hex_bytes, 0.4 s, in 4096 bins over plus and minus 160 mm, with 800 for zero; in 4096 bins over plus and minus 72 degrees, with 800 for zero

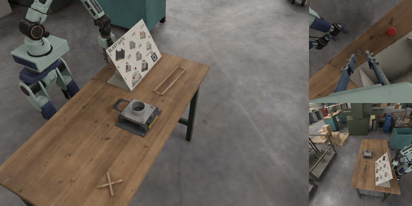R -315 1067 1449, 1 100 0, 78 -1 63, 37. Base. Camera 1140, -1 72 69, 100 1 0

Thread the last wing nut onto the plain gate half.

80B80D8398018057F9BB5800800800
